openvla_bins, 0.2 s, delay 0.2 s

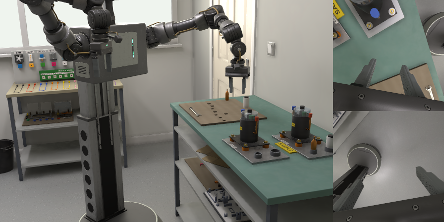R -256 -160 1565, 3 96 27, -26 27 -93, 110. L 349 -99 1898, 4 96 27, -90 -9 42, 51. Base. Camera 666, -3 -96 -28

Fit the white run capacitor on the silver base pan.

128 128 128 128 128 128 255 128 128 128 128 128 128 118 128 128 128
